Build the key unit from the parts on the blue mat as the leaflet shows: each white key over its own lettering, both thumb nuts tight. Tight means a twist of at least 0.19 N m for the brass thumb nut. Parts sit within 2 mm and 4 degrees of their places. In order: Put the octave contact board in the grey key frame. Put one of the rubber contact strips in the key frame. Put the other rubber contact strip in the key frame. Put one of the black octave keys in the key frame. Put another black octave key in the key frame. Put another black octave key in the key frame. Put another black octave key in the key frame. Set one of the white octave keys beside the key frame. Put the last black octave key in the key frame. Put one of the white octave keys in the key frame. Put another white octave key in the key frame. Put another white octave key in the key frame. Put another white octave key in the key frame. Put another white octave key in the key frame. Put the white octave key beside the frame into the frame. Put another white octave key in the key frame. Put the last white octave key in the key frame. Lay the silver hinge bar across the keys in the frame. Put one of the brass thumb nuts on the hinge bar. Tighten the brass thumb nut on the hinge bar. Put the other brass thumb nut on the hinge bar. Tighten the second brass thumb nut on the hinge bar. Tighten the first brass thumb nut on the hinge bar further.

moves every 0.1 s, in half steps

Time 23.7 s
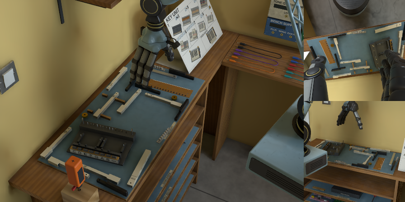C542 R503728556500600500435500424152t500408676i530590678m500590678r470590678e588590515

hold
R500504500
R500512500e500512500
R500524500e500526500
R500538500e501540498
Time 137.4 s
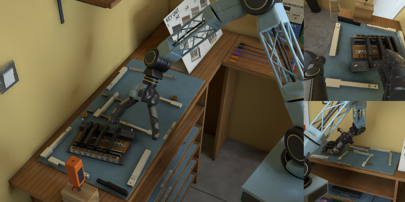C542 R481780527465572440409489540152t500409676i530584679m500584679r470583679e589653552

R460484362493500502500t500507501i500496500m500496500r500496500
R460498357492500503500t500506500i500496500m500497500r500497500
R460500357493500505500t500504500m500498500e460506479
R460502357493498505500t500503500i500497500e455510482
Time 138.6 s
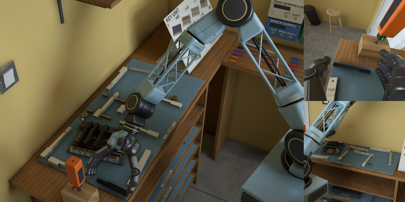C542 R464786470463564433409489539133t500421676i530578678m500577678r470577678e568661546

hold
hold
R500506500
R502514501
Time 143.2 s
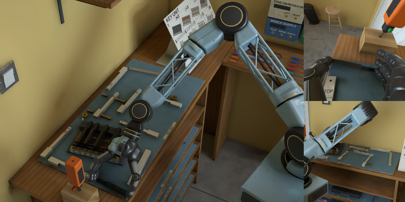C542 R464794470463564433409489540119t500426676i530568678m500568679r470573678e572688570

Re507526519
Re506526518
Re507526517
R500498500e507528517
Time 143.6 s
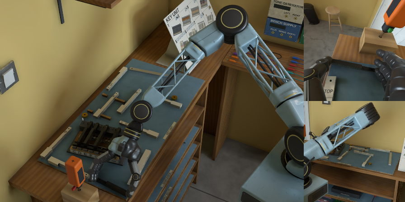C542 R464794470463564433409489540118t500426676i530568678m500567679r470573678e573693574

Re507532519
Re507532519
Re506532518
Re506536518
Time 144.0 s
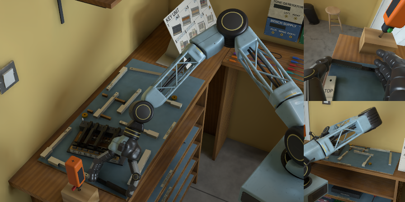C542 R464793470463564433409489540118t500426676i530568678m500567679r470573678e575699578

Re506538518
Re507536517
Re507538517
Re508540518
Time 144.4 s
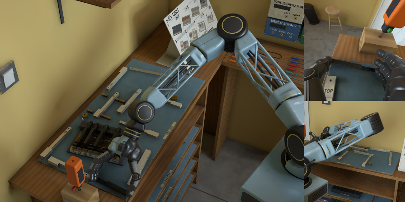C542 R464793470463564433409489540118t500426676i530568678m500567679r470573678e576706581

Re507548519
Re507552519
Re508552518
Re505558515
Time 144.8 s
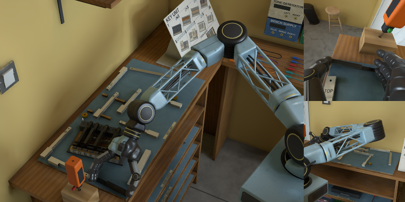C542 R464793470463564433409489540118t500426676i530568678m500567679r470573678e578716585

R500498500e510554516
R499490502e505536510
R500480500e503506503
R499458504505504497500e502450491
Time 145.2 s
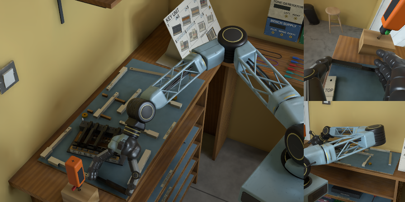C542 R464791470463564433409489540118t500426676i530568678m500567679r470573678e579723587

R499440510514508491500e500416482
R497434519525516487500e496390468
R495440524533522481500e489388458
R494448532537528479500e482392450
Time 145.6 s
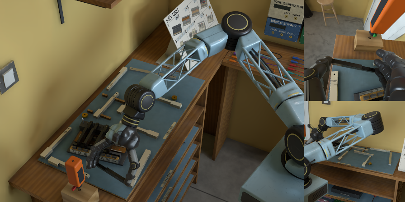C542 R464780474463576446412491547118t500426676i530568678m500567679r470573678e578704581

R491458537542536479500e476396442
R491472547548544481500e467410437
R488480553549550487500e460438442
R487490560545556494500e461448445
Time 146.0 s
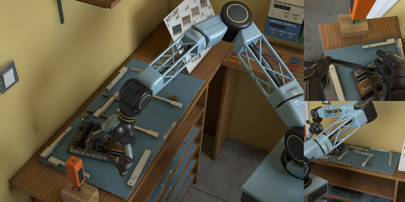C542 R462774486464592487430482570118t500426676i530568678m500567679r470573678e573688571

R486498568541560501500e469432436
R487500573534562513500e484422436
R488500577523562525500e499434449
R490500584508560536500e516468488
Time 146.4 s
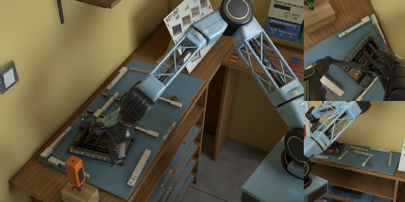C542 R459773501456587521467462587118t500426676i530568678m500567679r470573678e570675560

R490502584496554544500e530506526
R490506584481546550500e548538560
R491512580470538553500e561562579
R492522570465528549500e564584588
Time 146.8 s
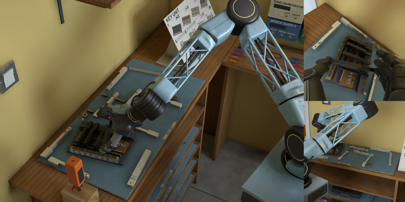C542 R457774516440575527504469595118t500426676i530568678m500567679r470573678e578680570

R495532554469518542500e557604587
R497532537478510529500e542602571
R500524521484504518500e529582549
R499514507e516550527
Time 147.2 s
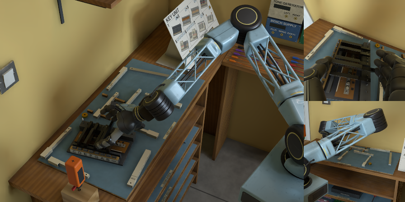C542 R455779524427565521518488598118t500426676i530568678m500567679r470573678e587698583

hold
hold
hold
R503502500
R503506497502500501500e499518507
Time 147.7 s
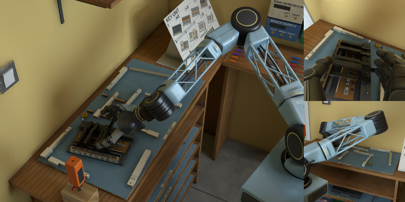C542 R455780524426564521518489598118t500426676i530568678m500567679r470573678e588701584

R502510494e497536513
R500514497e495544515
R500514500e498544514
R500516500e498548514
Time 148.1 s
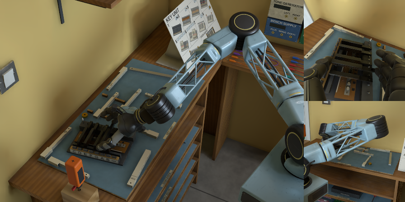C542 R456782524426564521518488598118t500426676i530568678m500567679r470573678e587708587

R500518500e498552514
R500518500e499548513
R502514501e502538510
Re502526507
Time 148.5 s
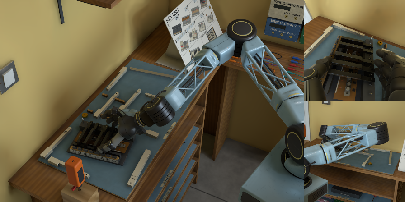C542 R456785524426564521518488598118t500426676i530568678m500567679r470573678e587717589

hold
hold
hold
R500500500t500502501r500495501
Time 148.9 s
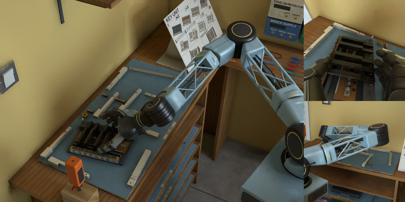C542 R456786524426564521518488598118t500426676i530568678m500567679r470573678e587719590

Rt500501500r500498500e500514503
Rt500499500r500501500e500526506
Ri500501500m500501500
Rt500499500i500502500m500502500r500501500
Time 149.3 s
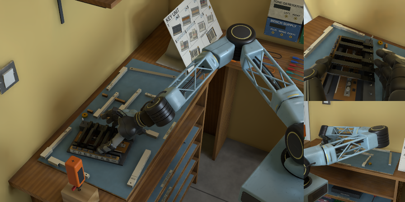C542 R456786524426564521518488598119t500425676i530568678m500567679r470574677e587722590

Rt500499500r500501500
Rt500496500i500504500m500504500r500503500
Rt500494500i500507500m500507500r500504500
Rr500502501
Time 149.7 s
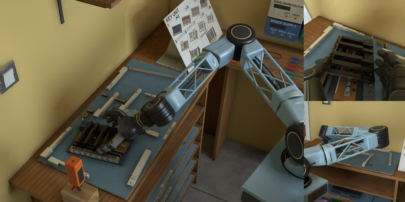C542 R456786524426564521518488598126t500422676i530572679m500571679r470577677e587722590

Rt500496500m500505500
Rm500502499
Rr500499500
Rm500501499
R500500500
Rt500500499
hold
Rt500501499
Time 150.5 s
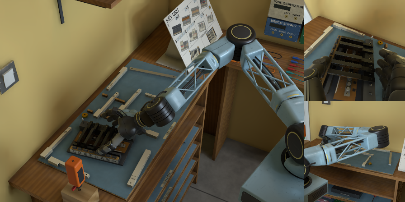C542 R456786524426564521518488598134t500419675i530576679m500576678r470577678e587722590

Rt500501500
Re502510501
Re503530505
Rt500501500e503546508
Re501556508
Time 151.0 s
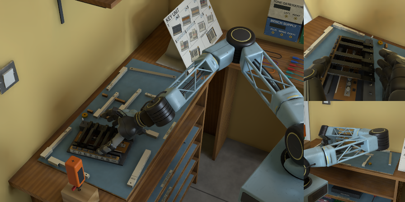C542 R456786524426564521518488598133t500420675i530576679m500576678r470577678e587727591

Re502554507
Rt500501501e500556506
Re500556503
R499498502502500501500e500554503
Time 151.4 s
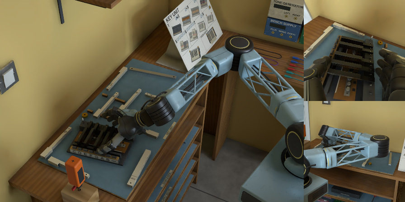C542 R456785524426564521517488598132t500421676i530576679m500577678r470577678e588738592

Re502560501
Rt500499500i500502499m500501500r500501500e498550499
R500494500t500495500i500505499m500505500r500505500
R500486500t500492500i500509500m500508500r500508500e500512500
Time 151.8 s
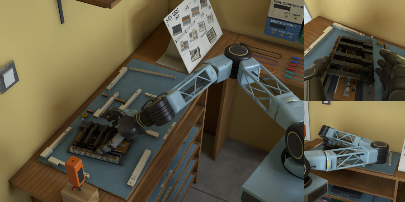C542 R456786524426564521517488598133t500421676i530577678m500577678r470577678e588748592

R501472498t500488500i500511500m500507501r500510500e497490500
R500470500t500491500i500506501m500510500r500510500
R498476514498502499500t500490497i500510497m500511497r500510497
R495480536498504496500t500490495i500511495m500512495r500510495
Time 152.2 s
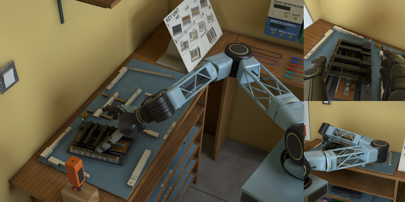C542 R456780524426564521518488598152t500408676i530589678m500591677r470591677e588745592

R492492570497506492500t500487493i500513493m500511494r500511494e525510508
R486498596495508488500i500510495m500509495r500509495e531512511
R483500620493512483500e528500511
R482500630493514483500t500497498i500503498
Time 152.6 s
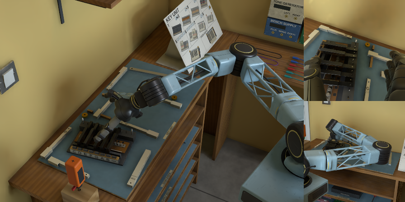C542 R454780542432570523522490597152t500396669i530602671m500602671r470602671e593745594

R481502632493514483500m500501499r500501499
R481504635495514485500i500500499e510482504
R483524626496514483500
R483540615496514486500
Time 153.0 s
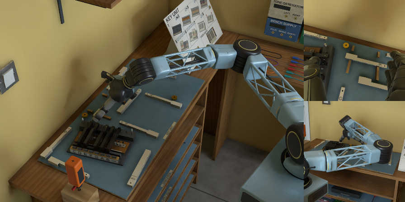C542 R450782568443578525530491595152t500395668i530603670m500603671r470603671e595742595

R488540587498512490500
R493530557500508494500
R498516527e497492500
R499506507501502498500
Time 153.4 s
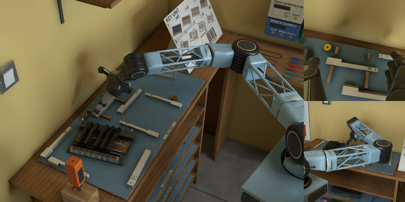C542 R449788582449582527535491593152t500395668i530603670m500603671r470603670e595742594

R500500500
hold
hold
hold
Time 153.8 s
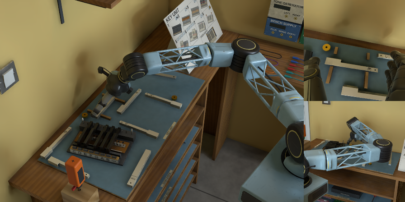C542 R449789582449582527535491593152t500395668i530603670m500603671r470603670e594741594

Re503464500
Re504432498
R501498498e502410494
Re502414491
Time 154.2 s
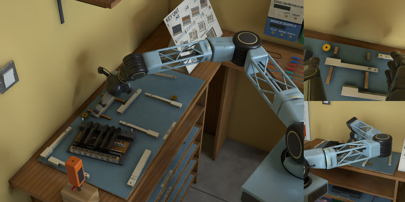C542 R448789582449582528536490593152t500395668i530603670m500603671r470603670e595731594

Re504422490
Re499424486
Re494422482
Re494422479
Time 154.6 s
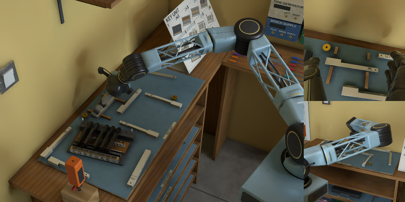C542 R449789582449581528536490593152t500395668i530603670m500603671r470603670e594715591

Re491426477
R501500498498498499500e491426474
R500500497e487428470
Re486428467
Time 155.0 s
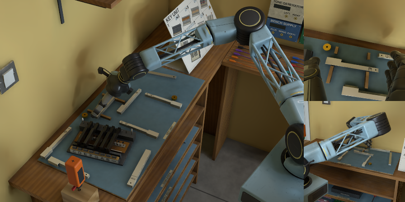C542 R449789582449582527535491593152t500395668i530603670m500603671r470603670e592700586

Re485432466
Re485434463
Re483438461
R500500500e480440459
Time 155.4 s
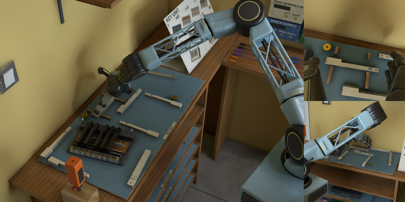C542 R449789582449582527535491593152t500395668i530603670m500603671r470603670e589687579

Re479442458
R501500498e480446456
R501500498e478450455
Re478452455
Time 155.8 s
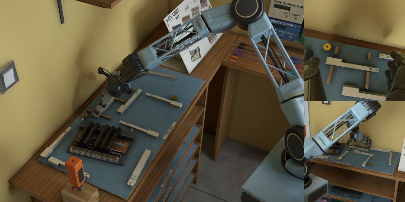C542 R449789582449582527535491593152t500395668i530603670m500603671r470603670e585676570

Re476456455
Re476458455
Re475462452
Re475464452
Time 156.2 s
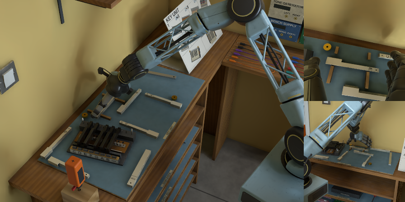C542 R449789582449582527535491593152t500395668i530603670m500603671r470603670e580668561

Re474468454
Re476470455
Re477474456
R501500498e476476458
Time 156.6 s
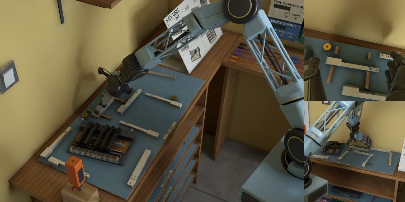C542 R449788582449581527535491593152t500395668i530603670m500603671r470603670e575662552

Re477478459
Re477480459
Re479484460
R500500500e479486463
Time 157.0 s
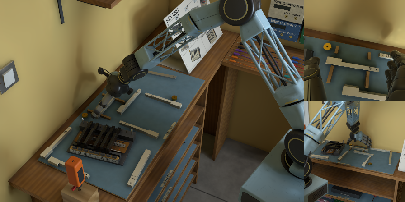C542 R449789582449582527535491593152t500395668i530603670m500603671r470603670e571658544

Re481488467
R500500500e482490469
Re484490470
hold
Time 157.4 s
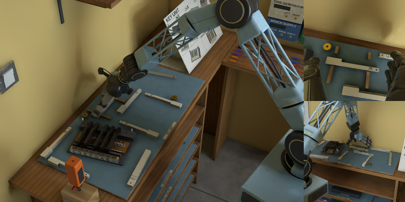C542 R449789582449582527535491593152t500395668i530603670m500603671r470603670e567656538

Re492496488
hold
hold
hold
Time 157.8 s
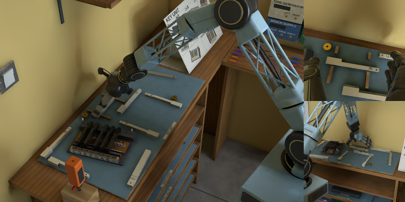C542 R449788582449582527535491593152t500395668i530603670m500603671r470603670e567655536

hold
R499506502
R497514503498500499500
R497524503
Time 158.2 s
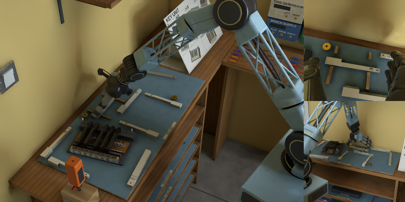C542 R448790582449582527535491593152t500395668i530603670m500603671r470603670e566656537

R499530504
R500528500
R500520500
R502508501
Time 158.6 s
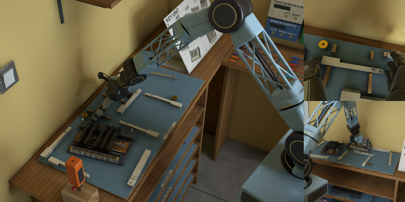C542 R448795582450582527535491593152t500395668i530603670m500603671r470603670e563658537

R500502500
hold
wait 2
Rt500506504i500498502m500496503r500496503
Rt500508505i500496503m500495504r500495504
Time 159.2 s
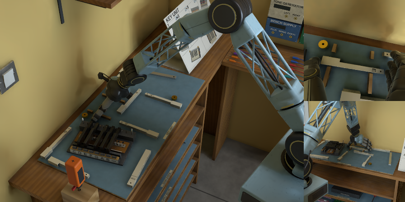C542 R448795582450582527535491593152t500395669i530603670m500602671r470602671e562658536

Rm500495503r500495503
Rt500503502i500495504m500495503r500498501
Rt500503502i500499500m500497501r500496502
Rt500506503i500499500m500497501r500494503
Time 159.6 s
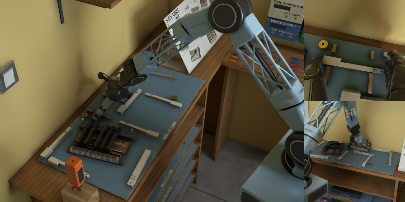C542 R448795582449582527535491593152t500399672i530598674m500596675r470600673e562658536

hold
hold
Rt500505502
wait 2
R500492500
